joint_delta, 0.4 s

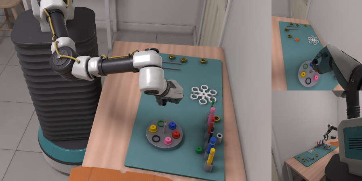R joints 28 72 72 98 -87 -38, 428 -570 182, -9 18 -98, 88 48 1, 8, tips 16 30 124, 16 61 125, 6 45 63, -10 42 56, -22 42 51. Torso joints 315. Base. Camera 257 -1328 970, 6 72 -69, 100 -8 0

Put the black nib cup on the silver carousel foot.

R423500381517598457492t501513496i502487496m500500501r500500500l500500500 B500500500
